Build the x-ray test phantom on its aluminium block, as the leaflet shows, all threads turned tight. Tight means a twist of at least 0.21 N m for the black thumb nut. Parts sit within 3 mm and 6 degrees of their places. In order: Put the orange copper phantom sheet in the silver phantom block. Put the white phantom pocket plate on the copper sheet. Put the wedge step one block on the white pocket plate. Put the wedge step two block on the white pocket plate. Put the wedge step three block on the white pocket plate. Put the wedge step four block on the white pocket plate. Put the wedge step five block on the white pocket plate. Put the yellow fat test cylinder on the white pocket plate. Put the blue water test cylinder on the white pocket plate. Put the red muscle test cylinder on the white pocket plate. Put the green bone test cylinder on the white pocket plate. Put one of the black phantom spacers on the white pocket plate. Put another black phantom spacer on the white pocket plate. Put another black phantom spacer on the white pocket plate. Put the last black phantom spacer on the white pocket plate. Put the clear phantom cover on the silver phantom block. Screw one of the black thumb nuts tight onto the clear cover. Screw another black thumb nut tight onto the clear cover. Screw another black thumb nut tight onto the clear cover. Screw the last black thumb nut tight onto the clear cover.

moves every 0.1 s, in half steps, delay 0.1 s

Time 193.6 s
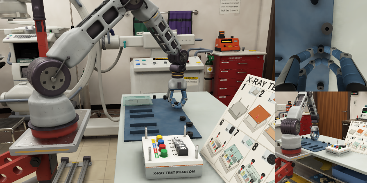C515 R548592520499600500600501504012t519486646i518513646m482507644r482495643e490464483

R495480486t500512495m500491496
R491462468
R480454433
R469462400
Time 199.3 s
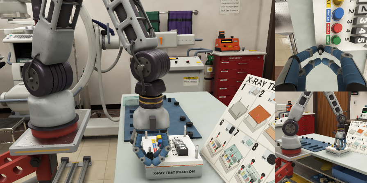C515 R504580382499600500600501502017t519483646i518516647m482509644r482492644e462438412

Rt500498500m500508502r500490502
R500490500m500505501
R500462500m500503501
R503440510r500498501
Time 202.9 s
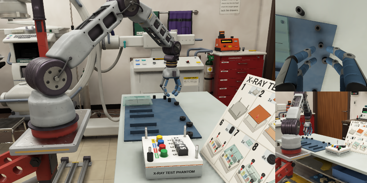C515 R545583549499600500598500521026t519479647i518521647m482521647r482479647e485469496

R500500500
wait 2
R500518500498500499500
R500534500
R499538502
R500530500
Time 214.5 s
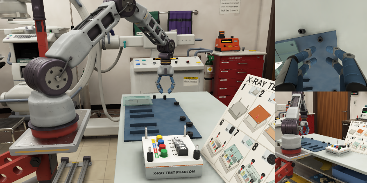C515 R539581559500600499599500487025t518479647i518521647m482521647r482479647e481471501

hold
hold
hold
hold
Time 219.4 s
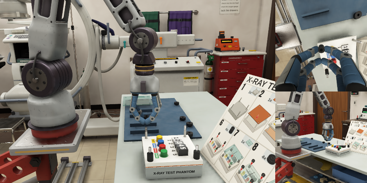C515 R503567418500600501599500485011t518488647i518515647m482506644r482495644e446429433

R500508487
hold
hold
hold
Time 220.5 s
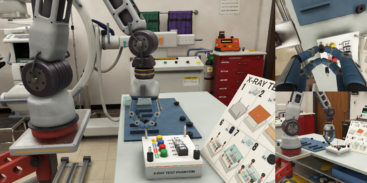C515 R502569415500600500599500485011t518488647i518515647m482506644r482495644e449430431

R500512500
R500510500
R500506500
hold
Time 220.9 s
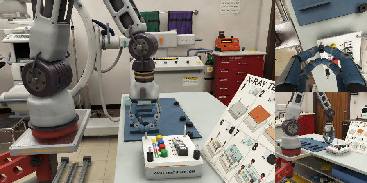C515 R502571415500600500599500485011t518487647i518515647m482506644r482495644e451430430

R500500500
hold
R500506500
R500520500
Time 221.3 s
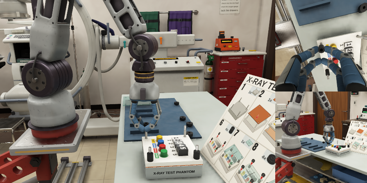C515 R502571415500600500599500485011t518487647i518515647m482506644r482495644e451431430

R500532500
R500532500
R500528500
R500520500
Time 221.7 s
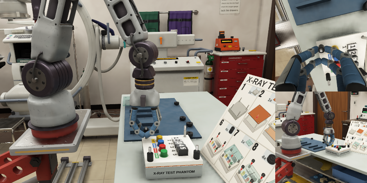C515 R502577415500600501599500485011t518487647i518515647m482506644r482495644e456432429

R500514500t500507497i500489496m500495497r500505497
R500506500t500501500i500499500m500499500r500501500
R500504500t500499500i500501500m500501500r500499500
hold
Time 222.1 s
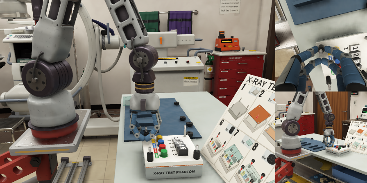C515 R502580415500600501599500485013t518486647i518516647m482507644r482494644e459434428

Rt500499500i500501500m500501500r500499500
Rm500501500r500499500
Rt500496500i500504500m500504500r500496500
Rt500492499i500507499m500510501r500489501
Rt500494499i500505499m500511501r500489501
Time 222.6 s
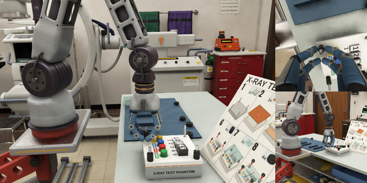C515 R502580415500600501599500485020t518483647i518519647m482510644r482491645e459434428

Ri500502500m500508502r500491502
R500494500i500499500m500505501
R500468500t500501500
R501442506500498500500
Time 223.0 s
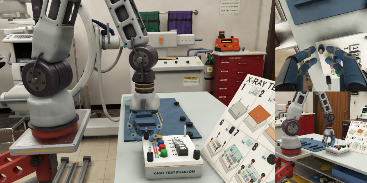C515 R502579415500600501599500485027t518478647i518522647m482520646r482480647e459434428

R504438528500488500500r500499500
R512454558500478500500
R520478597500462500500
R525496628500450500500
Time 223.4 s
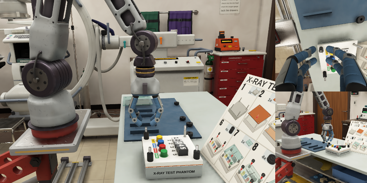C515 R504568423500600500600500495026t518479647i518521647m482521646r482479647e449430433

R527510645502444501500
R526512646502444501500
R528514647502444501500
R527514649503444500500
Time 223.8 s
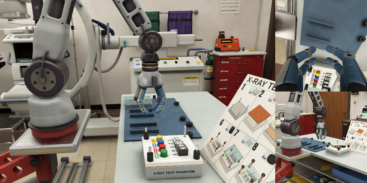C515 R509569452499600499594501533026t518479647i518521647m482521646r482479647e452431443

R528516650503444500500
R525514651503444500500
R525514651502444501500
R525514651503444500500
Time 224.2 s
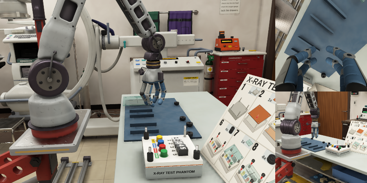C515 R515572482499600499574501567026t518479647i518521647m482521646r482479647e460435456

R526516653503444500500
R523514654503444500500
R523514654502444501500
R521514653503444500500
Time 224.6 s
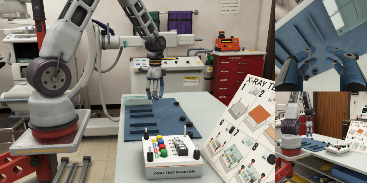C515 R520575513499600499542501591026t518479647i518521647m482521646r482479647e467442472

R521514653501444498500
R520514651501444498500
R520514651502444501500
R518514647502446501500
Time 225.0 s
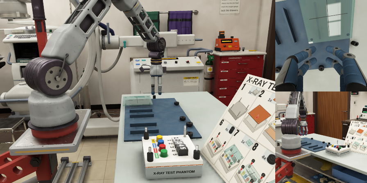C515 R525578544500600499503501600026t518479647i518521647m482521646r482479647e472454490

R516514639503450500500
R514514622503454500500
R511516593503466500500
R506516562501478498500
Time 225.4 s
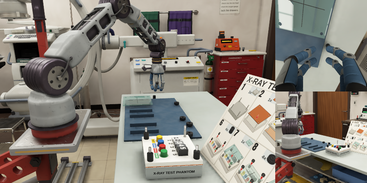C515 R528581572499600499469501595026t518479647i518521647m482521646r482479647e476470506

R502510531501488498500
R502504511
hold
hold
hold
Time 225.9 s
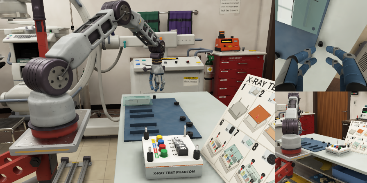C515 R529583578500600499462500592026t518479647i518521647m482521646r482479647e476477511

hold
hold
R498522499
R498542499
R498550499
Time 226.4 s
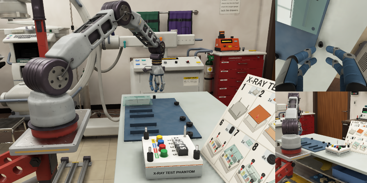C515 R528585577500600499462500592026t518479647i518521647m482521646r482479647e477477511

R500538500
R500528500
R500518500t500502500i500498500m500499500r500502500
R500510500t500505500i500495500m500496500r500505500
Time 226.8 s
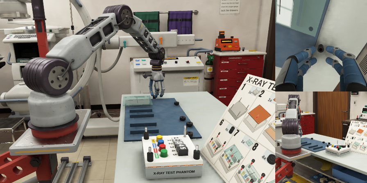C515 R528593577500600500462500592026t518479647i518521647m482521646r482479647e478482513

R500508500r500505500
Rt500505500i500495500m500496500r500505500
Rt500505500i500495500m500496500r500505500
Rt500505500i500495500m500496500r500505500
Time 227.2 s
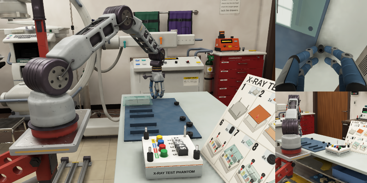C515 R528593577500600499462500592016t519484647i518516647m482517646r482485647e478482514

Rt500504500i500499500m500496501r500505500
Rt500501499m500496500
Rt500504498i500496498m500498499r500502499
Rt500509497i500489496m500493497r500508497
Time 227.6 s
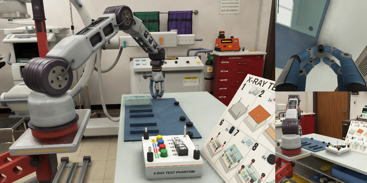C515 R528593577500600499462501592015t519484647i518515647m482512647r482490647e478482514

Rt500513495i500484493m500488494r500513493
Rt500514495i500482493m500487494r500514494
R498498499r500510495
R500480493
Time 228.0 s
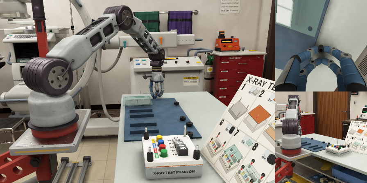C515 R528594577500600499462500592011t519486647i518514646m482507644r482496644e478482514

R502458484i500482492
R505448449
R508454412
R511466381500502500500
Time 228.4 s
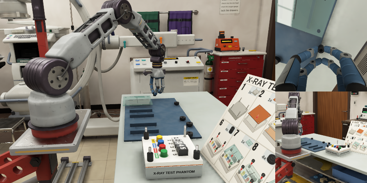C515 R529586570500600500462500592011t519486647i518514647m482507644r482496644e477476510

R512476370
R512482362
R512482362500500500500
R511482364
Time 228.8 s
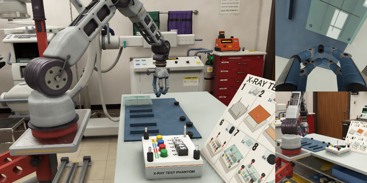C515 R531581543500600500463500593011t519486647i518514647m482507644r482496644e477461495

R511482364
R511482364
R514482364
R514482364
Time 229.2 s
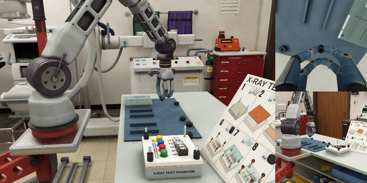C515 R533577515500600501463499593011t519486647i518514647m482507644r482496644e476450479

R511482364
R511482364500502500500
R511482364
R514484364
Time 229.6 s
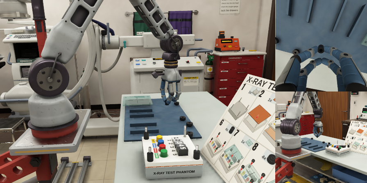C515 R536573487500600502463499593011t519486647i518514647m482507644r482496644e474443463

R511482364
R511484364
R511482364
R511484364
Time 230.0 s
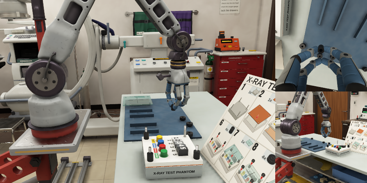C515 R538570459500600502463498593011t519486647i518514646m482507644r482496644e472440449

R513482365
R511486374
R511492388
R509502414
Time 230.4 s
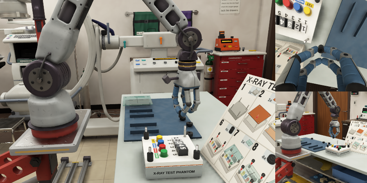C515 R540567432500600502463498593011t519486647i518514646m482507644r482496644e471439437

R506510442
R503512470
R501508488
R500504500498502499500
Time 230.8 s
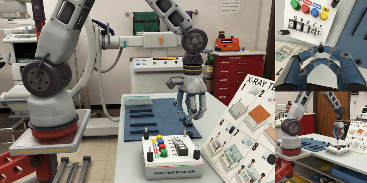C515 R541568422500600501463499593011t519486647i518513646m482507644r482496644e473440431

hold
hold
hold
R500500500
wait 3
R500502503497500500500
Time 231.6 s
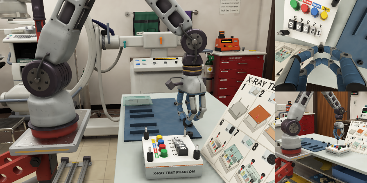C515 R541569422500600501464499593011t519486647i518514646m482507644r482496644e473440432

R499504504
R500508503
R498512499
R500514500
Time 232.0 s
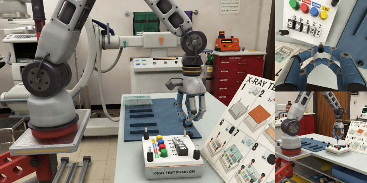C515 R541570422500600500464501593011t519486647i518514646m482507644r482496644e474440432

R500510500
hold
hold
hold
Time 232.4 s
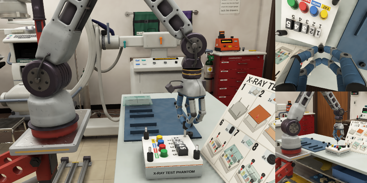C515 R540572422500600500464500593011t519486647i518514646m482507644r482496644e475441432

R500514500
R500530500
R500536500
R500530500
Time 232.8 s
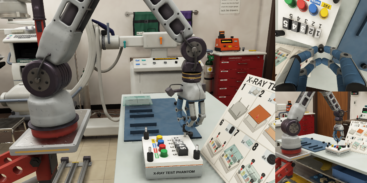C515 R540575422500600500464500593011t519486647i518513646m482507644r482496644e477442432

R500522500
R500518500t500509496i500487495m500493497r500507497
R500510500t500503499i500495499m500498499r500502499
R500506500t500499500i500501500m500501500r500499500
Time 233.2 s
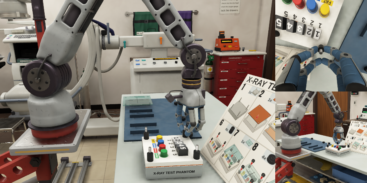C515 R540580422500600500464500593011t519486647i518514647m482507644r482496644e480444431

hold
Rt500499500i500501500m500501500r500499500
Rt500499500
Rt500497500i500503500m500503500r500497500
Rt500495500i500506500m500506501r500491501
Rt500496500i500504500m500508502r500489502
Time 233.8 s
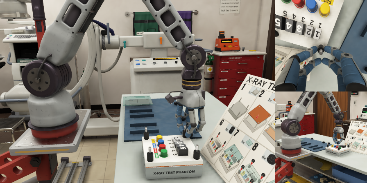C515 R540580422500600500464500593017t519483647i518516647m482510644r482493644e480444431

Rt500499500m500507502r500491502
R500484500r500494501
R500456500i500499500
R498436509m500502500
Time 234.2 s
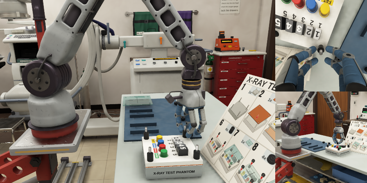C515 R540579422500600500464500593024t519480647i518520647m482518646r482483646e480444431

R493436522
R483454550500504500500t500498499i500503499m500504500r500497500
R470476587500506500500t500494499i500506499m500507500r500494500
R460496617500508500500t500491500i500509500m500509500r500491500
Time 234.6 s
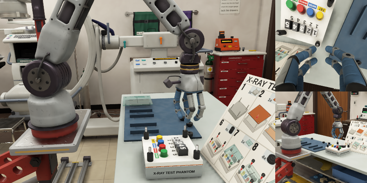C515 R539567427501600499465501594023t519480647i518520647m482520646r482480646e471439434

R456506629500510500500t500489500i500511500m500511500r500489500
R455512631500510500500t500489500i500512500m500511500r500488500
R454514633502510501500t500489500i500512500m500511500r500488500
R452512631502510501500t500489500i500512500m500512500r500488500
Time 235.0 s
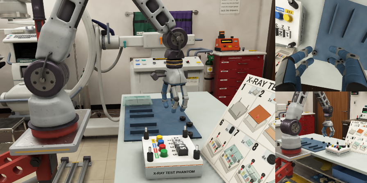C515 R531568452501600499471502596048t519468647i518531646m482532647r482469646e466436445

R455512631503510500500t500489500i500512500m500512500r500488500
R455512631503510500500t500489500i500512500m500512500r500488500
R455514631502510501500t500489500i500511500m500512500r500489500
R455514631502510501500t500489500i500511500m500511500r500489500
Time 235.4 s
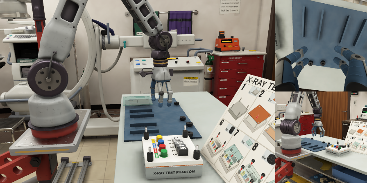C515 R521570479501600499478501598076t519454647i518546647m482546647r482454647e463436457

R455514631502510501500t500489500i500511500m500511500r500489500
R454512633503510500500t500489500i500512500m500511500r500488500
R456512634503510500500t500490500i500512500m500512500r500488500
R457514632502510501500t500490500i500511500m500511500r500489500
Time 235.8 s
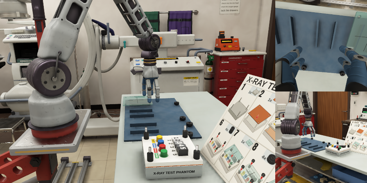C515 R513573503501600499484502599101t519441647i518558647m482558647r482442647e461439470

R455514631502510501500t500493501i500510500m500510500r500490500
R457514625502510501500
R460512615502508501500t500496500m500503500r500497500
R468516593502506501500
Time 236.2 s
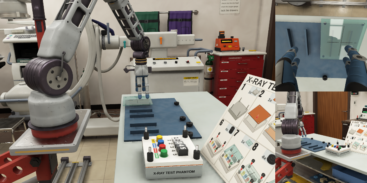C515 R503576533501600499493501600126t519429648i518573647m482573647r482427647e460444484

R476516569503504500500
R487514540
R494508518502502501500
hold
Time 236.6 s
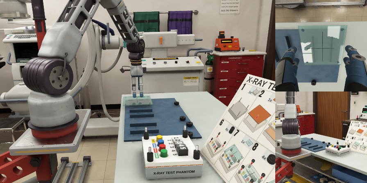C515 R498579548501600499496501600126t519426647i518574647m482574647r482426647e459449494

hold
hold
Rt500499499i500502499m500502499r500499499
Rt500492495i500509496m500509496r500491496
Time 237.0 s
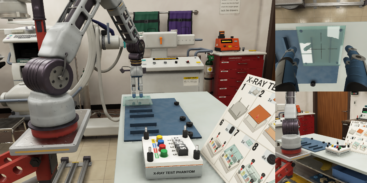C515 R498579549500600500497500600126t519426647i518574647m482574647r482426647e459449494

Rt500482488i500519489m500519489r500481489
Rt500477483i500524484m500524484r500476484
Rt500482486i500520486m500520486r500480486
Rt500491491
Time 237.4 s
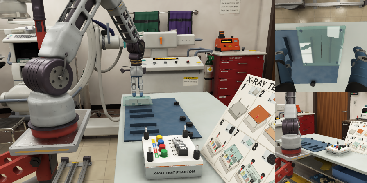C515 R498579549500600500497500600126t519405633i518594635m482594635r482406635e459449494

hold
hold
Rm500500499
R502512501t500504503i500496502m500496502r500504502
R500532503501502498500t500506505i500494503m500494503r500506503
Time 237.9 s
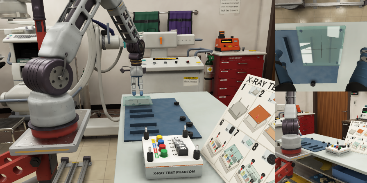C515 R498579549500600500497500600126t519400628i518602629m482602629r482398629e459449494

R500550503t500506505m500495503
R499554502t500504504i500495503m500494503r500505503
R500552500t499500500m500497502
R500542500t500507504i500486508m500486508r500514508
